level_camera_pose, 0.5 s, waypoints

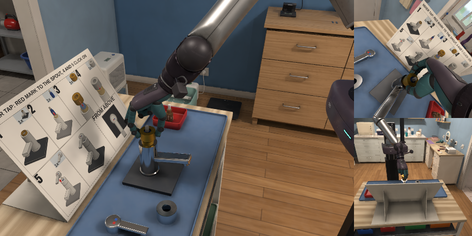R -74 463 622, 0 100 0, -100 1 5, 34, tips 15 22 124, 23 70 125, 7 71 125, -10 43 56, -22 42 51. Base. Camera 614, 0 56 83, 100 0 0
R482616406500600500400501505034t500500500i500500500m500500500r500500500l500500500 B500500500

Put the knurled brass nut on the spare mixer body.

R482616406500600499412501547019t501521495i499490498m500491498l501499501
